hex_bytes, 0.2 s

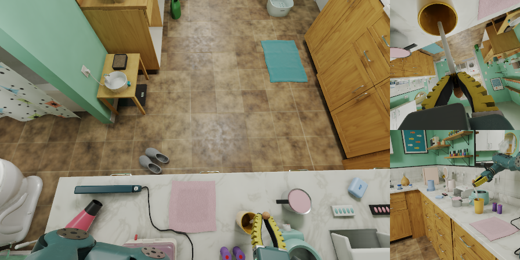R 210 563 -71, 12 50 86, -99 0 14, 8. Base. Camera 775, 0 93 36, 100 0 0

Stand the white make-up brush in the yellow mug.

9938168CC800800800FA0800800800
